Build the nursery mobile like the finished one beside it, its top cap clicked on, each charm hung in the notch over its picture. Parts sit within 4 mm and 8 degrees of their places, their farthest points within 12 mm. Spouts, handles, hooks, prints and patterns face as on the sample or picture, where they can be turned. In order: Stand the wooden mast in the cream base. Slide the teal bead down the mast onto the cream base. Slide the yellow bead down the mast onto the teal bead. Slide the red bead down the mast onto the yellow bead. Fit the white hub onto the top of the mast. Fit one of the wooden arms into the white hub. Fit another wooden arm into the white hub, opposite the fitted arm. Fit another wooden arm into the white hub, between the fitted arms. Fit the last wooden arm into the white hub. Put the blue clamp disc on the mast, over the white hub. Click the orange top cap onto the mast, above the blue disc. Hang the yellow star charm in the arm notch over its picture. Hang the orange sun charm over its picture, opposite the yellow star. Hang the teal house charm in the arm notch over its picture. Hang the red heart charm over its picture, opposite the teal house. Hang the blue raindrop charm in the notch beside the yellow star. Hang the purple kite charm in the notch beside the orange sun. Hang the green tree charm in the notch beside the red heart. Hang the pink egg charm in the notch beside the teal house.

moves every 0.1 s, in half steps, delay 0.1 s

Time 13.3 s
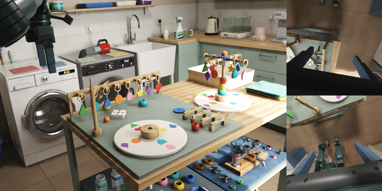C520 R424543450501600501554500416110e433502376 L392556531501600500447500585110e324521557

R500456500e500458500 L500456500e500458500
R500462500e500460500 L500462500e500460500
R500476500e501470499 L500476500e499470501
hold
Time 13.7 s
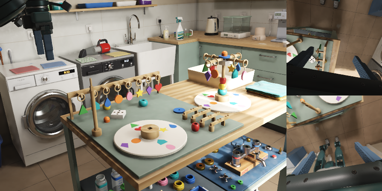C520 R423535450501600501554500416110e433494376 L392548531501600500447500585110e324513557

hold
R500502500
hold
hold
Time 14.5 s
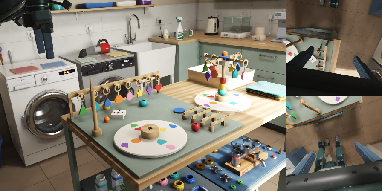C520 R426535448501600500552500415110e436494374 L396548530501600500448500585110e328512557

B524478482
B529473478
B533469475
B536467473
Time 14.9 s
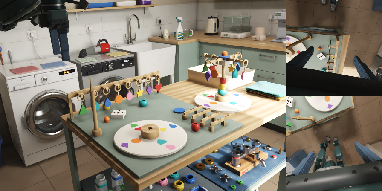C520 R444535438501600500547500412110e448494364 L419548522501600500454500589110e353512553

B538465471
B539464470
B539463470
B537464470
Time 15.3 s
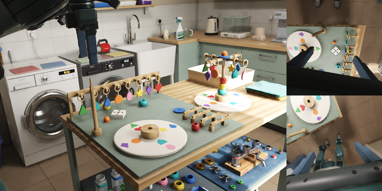C520 R467535422501600500539500408110e465494348 L450548508501600500462500592110e387512545

B535467472
B532470475
B529474478
B524478482
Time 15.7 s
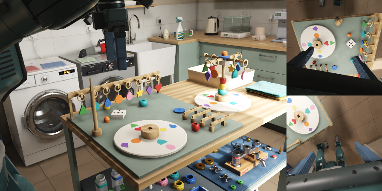C520 R484535408501600500532500405110e474494336 L472548495501600500468500595110e409512537

B518483486
B512489490
B506495495
hold
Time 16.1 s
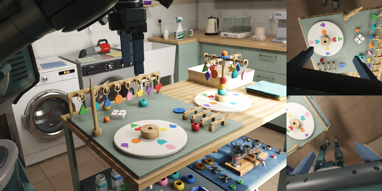C520 R493535400501600501528500404110e482494326 L485548487501600500472500596110e426512531

hold
hold
hold
hold
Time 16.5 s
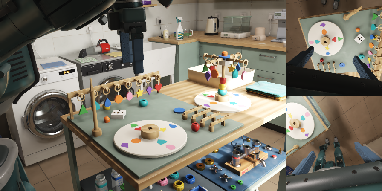C520 R492535400501600500528500404110e482494327 L484548487501600500472500596110e426512531

hold
hold
R497500475 L492490500500494500460
R494500446 L482480501500484500460
R493500422 L470482501500464500460
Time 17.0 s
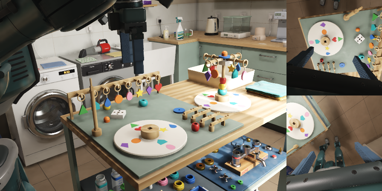C520 R492535397501600500528500404110e480495321 L483547488501600500469500595102e425512531

R490500408 L460494503500446500460
R489500404 L451504504500430500460
R490500408e448526428 L448510504501418501460
R493500425 L446514506500412503463
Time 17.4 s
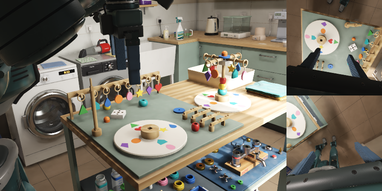C520 R490535377501600501528501404110e470502304 L474546488501600500431500572066e418512535

R493500445 L448516504499412501500e455500520
R497500472 L448518504500414500500e453498518
L446520506500414500500
L446524506499412501500
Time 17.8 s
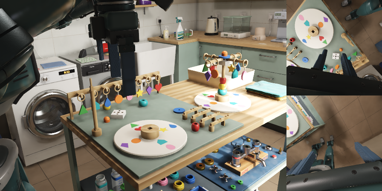C520 R489535367501600501528500404110e465504299 L464549489501600501403501523035e410512538

L448526504499414501500
R500500500 L449528503501422501500
L453532504501434501500
L466536503500454500500
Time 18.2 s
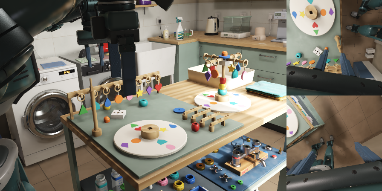C520 R489535367501600500528500404110e465504299 L452555490500600500408501461034e400514542

L477534503500474500500
L489522500
hold
L500500500
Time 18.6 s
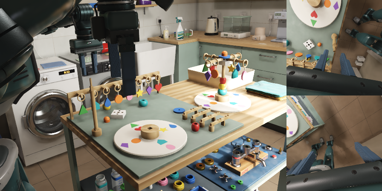C520 R489535367501600500528500404110e465504299 L447562490500600500419501441034e394517543

hold
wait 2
L500518500
L501536499499498499500
L500544500
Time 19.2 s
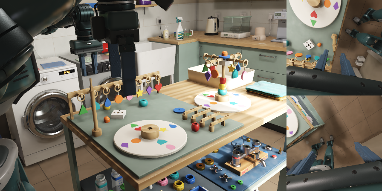C520 R489535367501600500528500404110e465504299 L447564490500600500419501441034e394519543

L500542500e497508500
L500538500e497504500
L501534499
L500530500
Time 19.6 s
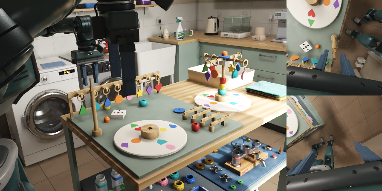C520 R489535367501600500528500404110e465505299 L447572490501600500420500440034e393520543

L500528500
L500518500
hold
hold
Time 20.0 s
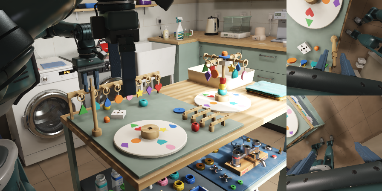C520 R489535367501600500528500404110e466505299 L447578490501600500420500440034e393522543

L500500500500500500466
hold
hold
hold
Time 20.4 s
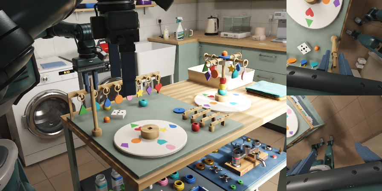C520 R489535367501600500528500404110e466505299 L447578490501600500420501440015e393522543

hold
hold
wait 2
L500486500
L500472500
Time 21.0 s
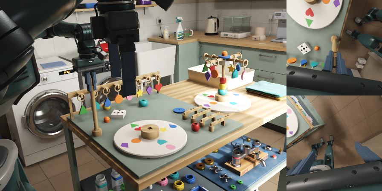C520 R489535367501600500528500404110e466505299 L447577490501600500420500440009e393522543

L500464500
L501462499
L514456497
L533452493
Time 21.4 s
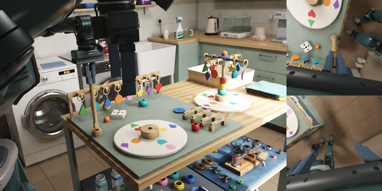C520 R489535367501600500528500404110e466505299 L448568490501600500420501440009e395519543

L565454486
L593458477
L612468473e602470463
L620476470
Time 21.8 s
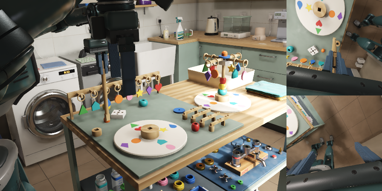C520 R489535367501600500528500404110e466505299 L463560486500600500420500441009e407515540

L623484470
L622494472
L610508474
L592518479500502497500
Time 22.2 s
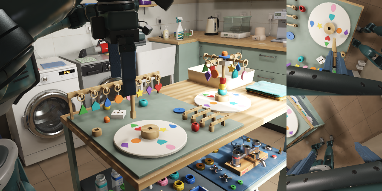C520 R489535367501600500528500404110e465505299 L490557480500600500420500441009e429512528

L561530487
L534534494501500499500
L514524500
hold
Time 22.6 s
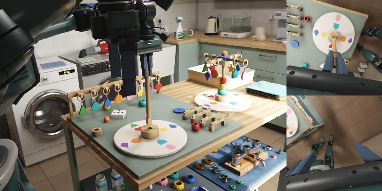C520 R489535367501600500528500404110e465505299 L501563477501600500419500441009e440514520

hold
hold
L500504500
L501508501
L500512503
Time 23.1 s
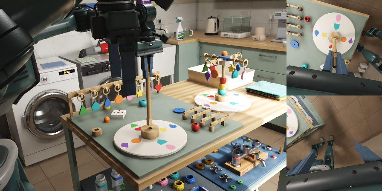C520 R489535367501600500528500404110e465505299 L501563477501600500419501441009e440514520

L499514501
L500516500
L500516500
L500510500
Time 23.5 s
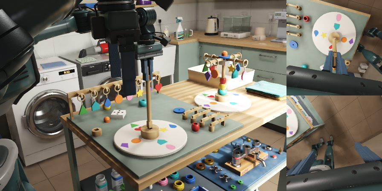C520 R489535367501600500528500404110e465505299 L501566478501600500419501441009e439516520

L500504500
hold
hold
L500512500
L500522500
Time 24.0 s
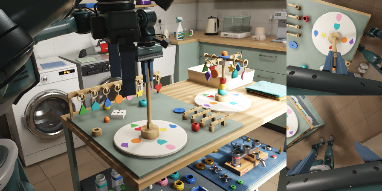C520 R489535367501600500528500404110e465505299 L501568477501600500419501441009e440517520

L500530500
L500538500500500500500
L499544501
L499544501
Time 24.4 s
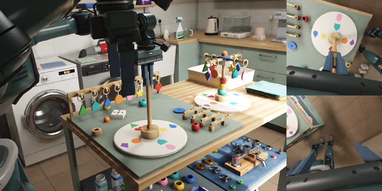C520 R489535367501600500528500404110e465504299 L502571477502600500419501441009e440518521

L499540501
L499534501
L499530501
hold
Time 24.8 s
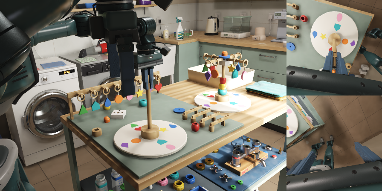C520 R489535367501600500528500404110e465504299 L502574477502600500419502441010e440520521

hold
L499518501
L499508501
L499502501
L499498501
hold
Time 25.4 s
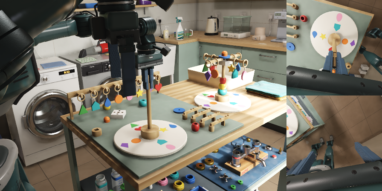C520 R489535367501600500528500404110e465505299 L502574477502600500419501441009e439520521

hold
L500498500500500500517
hold
L500498500
hold
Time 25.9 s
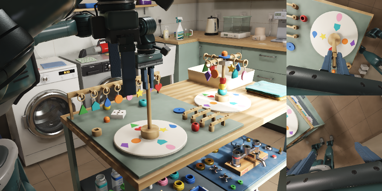C520 R489535367501600500528500404110e465504299 L501574478502600499419501441024e439519521

hold
hold
L500478500500500500538e499480499
L500454500e500470497
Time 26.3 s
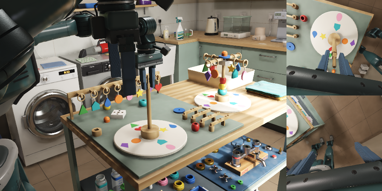C520 R489535367501600500528500404110e465505299 L501572477501600499419501441029e439518521

L500440500
L499438501
L500434508500498500500
L500434517499492499500
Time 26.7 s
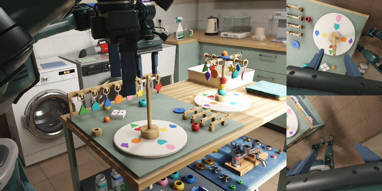C520 R489535367501600500528500404110e465504299 L501558478502600500420501441064e439512520

L501450535496478496500
L503470554493462493500
L506492571492442492500
L507512581493428490500
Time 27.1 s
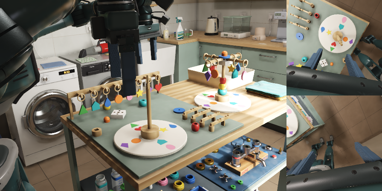C520 R489535367501600500528500404110e465504299 L502551487506600496434501425064e435509524

L506532588496420493500
L504544589499418496500
L504554589500418497500
L503560588501418496500
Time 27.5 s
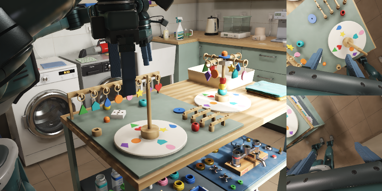C520 R489535367501600500528500404110e465504299 L503558506513599499489500401064e427513531

L500568588503418492500
L499572589504418487500e470520518
L497576591511420480500
L497576591518424473500
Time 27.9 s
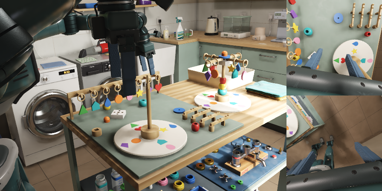C520 R489535367501600500528500404110e465504299 L503573526518598510549500413064e421518535

L492578591528428469500
L487576592537432469500
L484578592545438472500
L480578591551442475500
